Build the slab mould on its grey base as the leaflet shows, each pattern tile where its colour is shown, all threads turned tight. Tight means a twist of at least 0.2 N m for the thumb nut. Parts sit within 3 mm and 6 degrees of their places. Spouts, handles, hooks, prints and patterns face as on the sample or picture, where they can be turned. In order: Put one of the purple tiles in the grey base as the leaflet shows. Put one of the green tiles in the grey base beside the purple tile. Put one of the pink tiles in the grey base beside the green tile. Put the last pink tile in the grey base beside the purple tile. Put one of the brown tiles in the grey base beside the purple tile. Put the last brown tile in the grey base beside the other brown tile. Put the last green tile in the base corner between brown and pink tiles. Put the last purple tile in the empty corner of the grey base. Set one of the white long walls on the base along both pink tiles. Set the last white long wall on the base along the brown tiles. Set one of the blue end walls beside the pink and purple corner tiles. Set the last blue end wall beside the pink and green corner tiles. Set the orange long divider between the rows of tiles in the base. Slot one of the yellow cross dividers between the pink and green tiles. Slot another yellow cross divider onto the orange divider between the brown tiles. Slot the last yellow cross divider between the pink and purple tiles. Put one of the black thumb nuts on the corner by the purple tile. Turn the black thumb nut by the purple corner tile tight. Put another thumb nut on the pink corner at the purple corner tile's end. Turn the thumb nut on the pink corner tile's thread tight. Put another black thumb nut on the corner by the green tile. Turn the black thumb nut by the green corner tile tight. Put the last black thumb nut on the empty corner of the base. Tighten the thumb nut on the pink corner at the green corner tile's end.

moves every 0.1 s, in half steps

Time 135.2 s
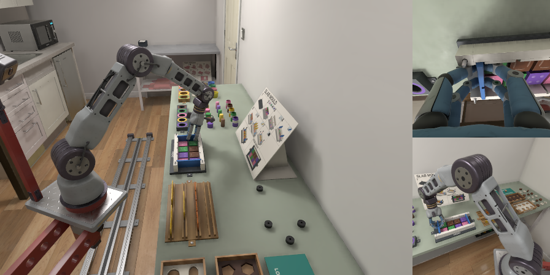C529 R480663540474596497504498400003t518490646i518509645m482511646r482491646e434553492

hold
R500494500
R500472500
R500452500
R500446500
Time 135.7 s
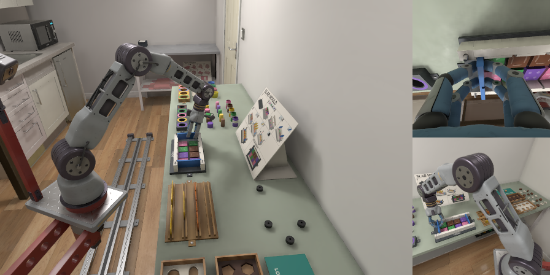C529 R480658540473596497505498400004t518490646i518509646m482511646r482491646e433551490

R500464500
hold
R500498500
hold
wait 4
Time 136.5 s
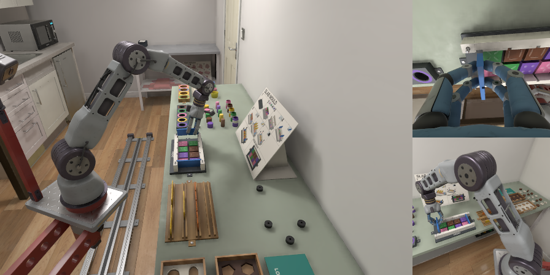C529 R480653540473596497505498400004t518490646i518509646m482511646r482491646e431549489

R498502499501500494500
R498502499502500488500
R498506499
R500512500500500496500
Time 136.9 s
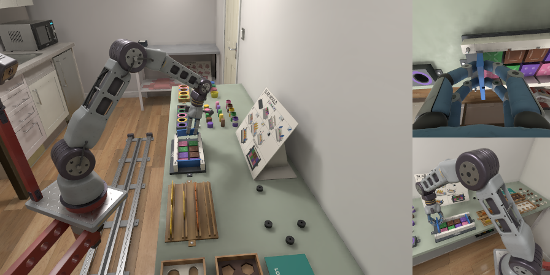C529 R480654540479598498504499400004t518490646i518509646m482511646r482491646e429548488

R497512501
R494506499
R496506500501500503500
R500508500501500507500
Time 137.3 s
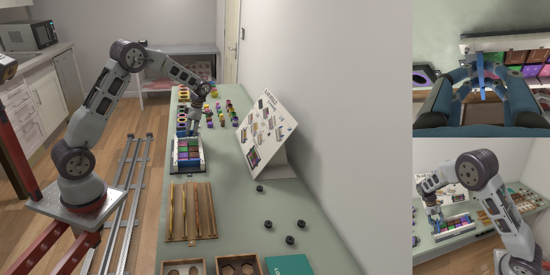C529 R479656540478597498504499400004t518490646i518509646m482511646r482491646e429548489

R504516500500500509500
R504520500498500508500t501519490i500471483
R503520499
R503518499
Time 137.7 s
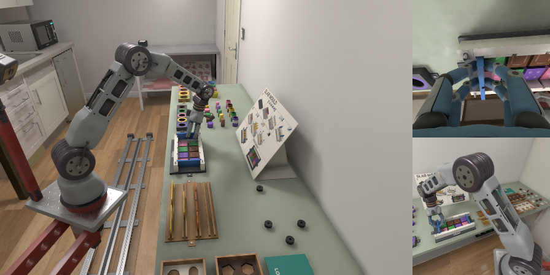C529 R480660540473596497505498400004t518490646i518509646m482511646r482491646e433551491

R502512501
hold
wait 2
Rt500514494i500477488m500480491r500521489
R498498499501500498500t500510495i500481491m500485493r500516492
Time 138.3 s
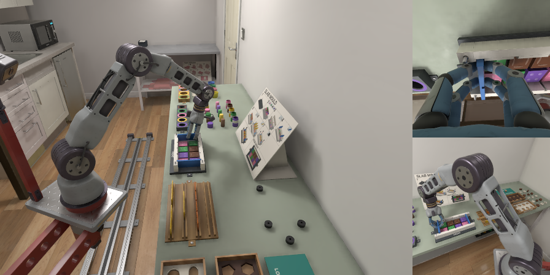C529 R480661540473596497504498400004t518490646i518509646m482511646r482491646e433552491

R494498499502500492500t500508497i500485493m500489495r500512494
R489494499503498486500t500506498i500488495m500491497r500510496
R483492498503496474500t500505498i500490496m500494498r500508497
R477492496502494467500t500505498i500492496m500495498r500507497
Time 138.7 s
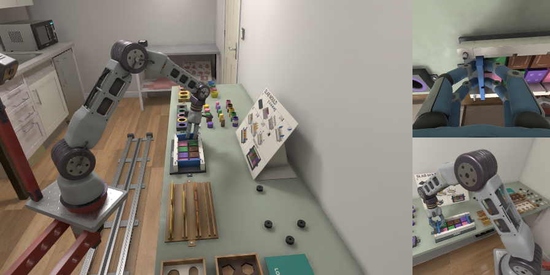C529 R479660540480598499505500400005t518488647i518510646m482511646r482490647e428547489

R474494497503494470500t500504498i500493497m500497499
R479496497502496476500t500504499i500494498r500506498
Rt500503499m500498499
R489500499500498496500i500494498r500505498
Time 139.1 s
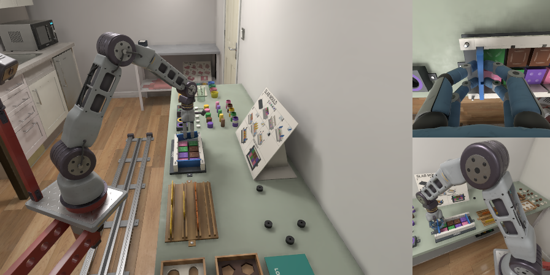C529 R476658540501600500508500400006t519488647i518511646m482511646r482489647e420541486

Rm500498500
Ri500494498
Rm501498500r501505498
Ri500495498
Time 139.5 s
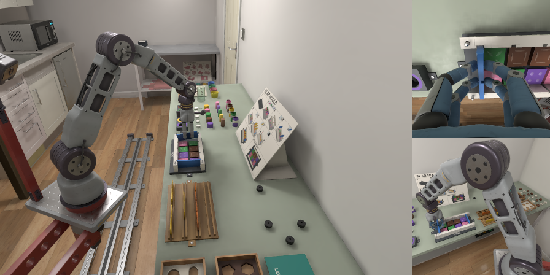C529 R476658540501600500508500400006t519488647i518511647m482512647r482489647e420541486

Rt500502499m501498499r501505499
Rm501498499r501505499
Rm501498499
Rm501498499r501505498
Rm501498499r501505498
hold
R498502499
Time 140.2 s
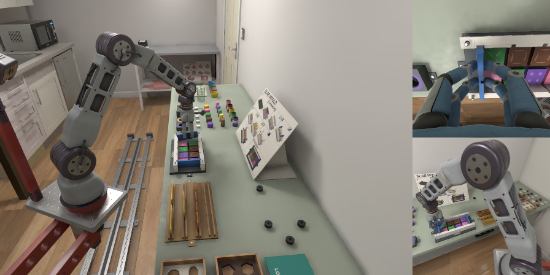C529 R476658540501600500508500400007t519488647i518511647m482512646r482489647e420541486

R500504500499500506500
R500506500499500513500
R503508499499500518500
R504510500499500518500
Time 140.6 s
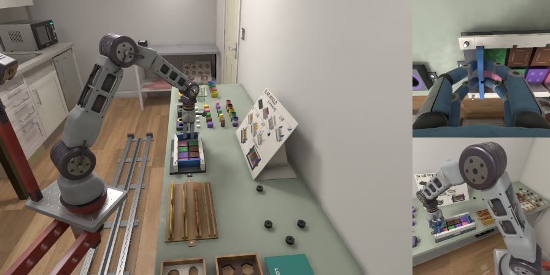C529 R476659540494600500508501400006t519488647i518511646m482512646r482489647e423543487

R503514499499500513500
R503516499498500508500
hold
R500506500
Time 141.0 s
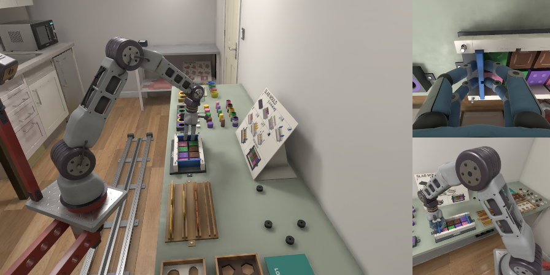C529 R476662540487599499508500400007t519488647i518511646m482512646r482489647e426546489

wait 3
Rt500501500i500497499m500499500r501502499
Rt500501500i500499500m500499500r500501500
R500498500t500499500i500501500m500501500r500499500
hold
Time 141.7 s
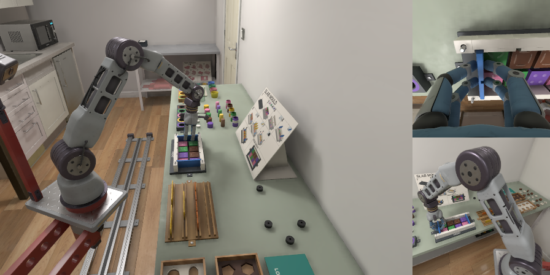C529 R476662540487599499508500400009t519487647i518512647m482513647r482488648e426546489

Rt500499500i500501500m500502500r500499500
Rt500498500i500502500r500499500
Rt500497500i500503500m500503500r500497500
Ri500503500m500501500r500496500
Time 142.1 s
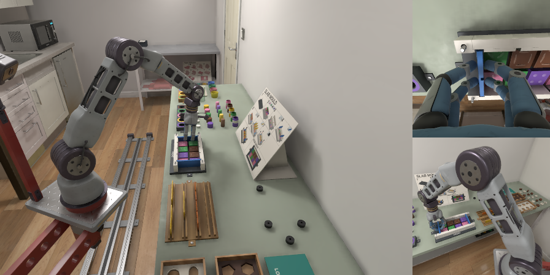C529 R476662540487599499508500400013t519484647i518514647m482515646r482486647e426546489

Rm500501500
Rr500499499
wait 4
R500498500502500492500
R497496501501498478500
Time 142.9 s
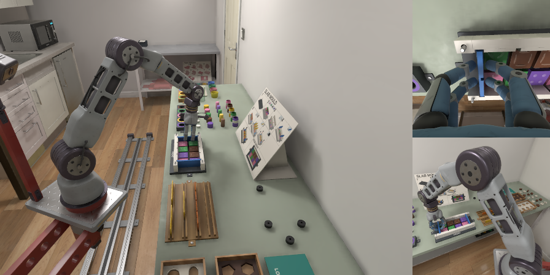C529 R476662540489599499508500400016t519484647i518515647m482515647r482484647e426545489

R496492500501498473500
R496496500
hold
hold
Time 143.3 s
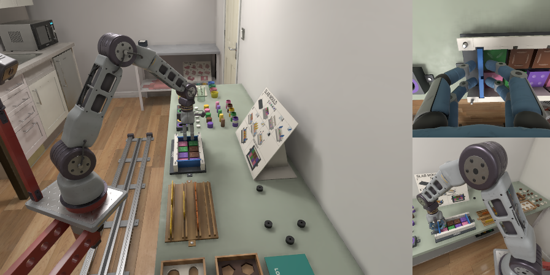C529 R476661540500600500509500400016t519484647i518515647m482515647r482484647e421542487

hold
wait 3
R501476498t500505500i500496500m500497500r500503500
R500452491500496500500t500504499i500496499m500496499r500504499
R503424470500488500500t500509497i500488496m500488496r500512496
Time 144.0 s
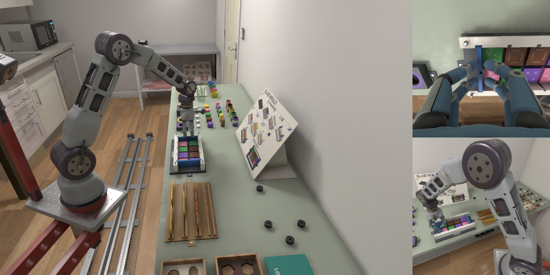C529 R476655538501600500511500401008t519488646i518512646m482512646r482487646e419540485

R506416447500478500500t500501500i500499500m500499500r500502500
R511422422500470500500t500504499i500495499m500496499r500504499
R512440406500462500500t500498501i500504502m500504502r500496502
R513460398500460500500t500498501
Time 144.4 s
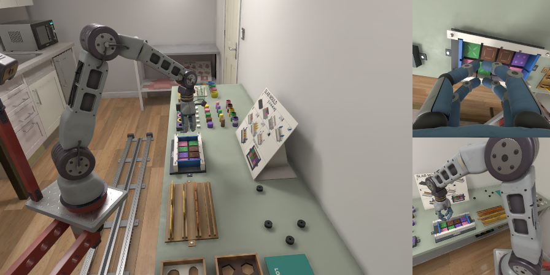C529 R478640522501600500532500405003t519490646i518509646m482510646r482490646e413533473

R513472398500458500500
R513484398499458502500
R513490398499458502500
R513496398499458502500
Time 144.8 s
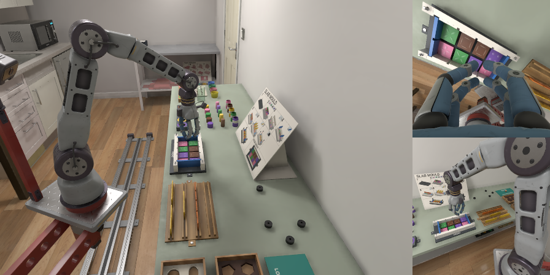C529 R480637501500600501558501419007t519488647i518511647m482511646r482488646e408529463

R513498398498458499500
R513500398498458499500
R513500398498458499500
R513500398500458500500
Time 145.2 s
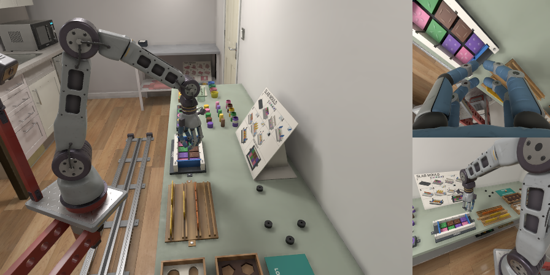C529 R483637480500600500579500439007t519488647i518511647m482511646r482488646e406527455

R513500398500458500500
R513502398500458500500
R513502398498458499500
R513506398498458499500
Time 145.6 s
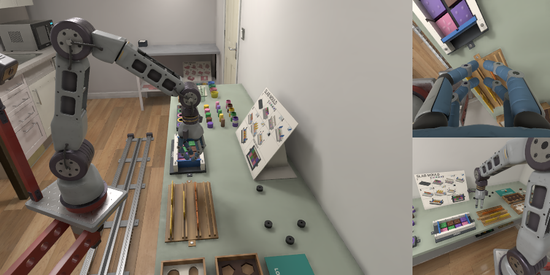C529 R486637459501600501593500464007t519488647i518511647m482511646r482488646e405527449

R513510398497458501500
R515518399497458501500
R515524399500458500500
R513542402500460500500
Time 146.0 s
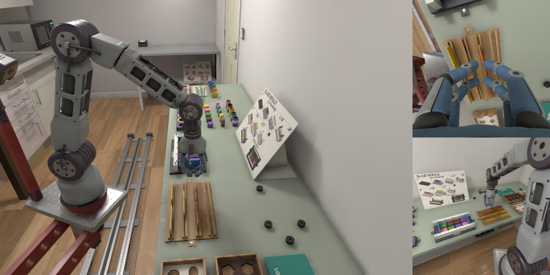C529 R488641441500600501599500489007t519488647i518511647m482511646r482488646e408527444

R511556410498464499500
R506562439498476499500
R504556468498488499500
R501536489
